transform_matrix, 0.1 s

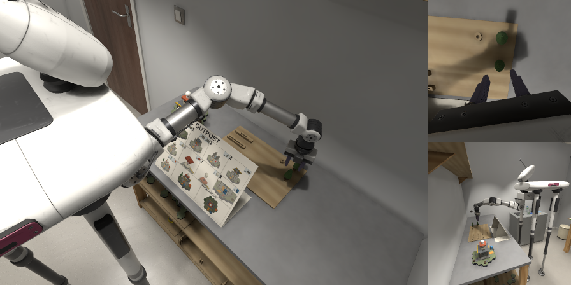R 819 -263 125, 7 2 -100, 37 -93 1, 45. Base. Camera 105 -461 931, 49 46 -74, 74 -67 7
matrix: 0.928 0.366 0.074 0.819 0.365 -0.931 0.022 -0.263 0.077 0.007 -0.997 0.125; gripper: 0.045
base: 0.000 0.000 0.000

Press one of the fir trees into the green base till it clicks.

matrix: 0.928 0.366 0.073 0.819 0.365 -0.931 0.023 -0.263 0.076 0.005 -0.997 0.125
